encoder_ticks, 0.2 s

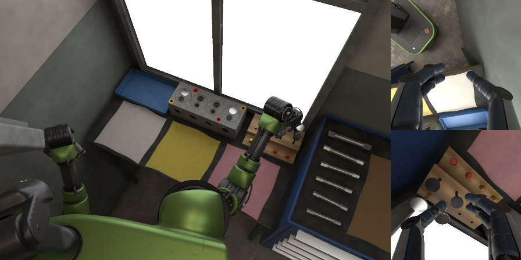R joints 37 20 100 -24 -88 -147, 485 -578 119, 0 0 -100, -25 97 0, 35, tips 0 -26 146, 12 25 147, -12 26 147. L joints 0 4 131 -25 -102 -153, 468 268 164, 0 0 -100, 76 64 0, 40, tips 0 29 146, 12 -28 147, -12 -28 147. Torso joints 598. Base. Camera -28 -263 1247, 44 4 -90, -6 -100 -7
2467,2281,3187,1779,1052,372,35,0,-26,146,12,25,147,-12,26,147,2052,2097,3543,1766,892,310,40,0,29,146,12,-28,147,-12,-28,147,598,0,0,2048

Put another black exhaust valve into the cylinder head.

2467,2277,3180,1779,1062,376,35,0,-26,145,12,25,146,-12,26,146,2052,2097,3543,1766,892,310,40,0,29,146,12,-28,147,-12,-28,147,598,0,0,2048
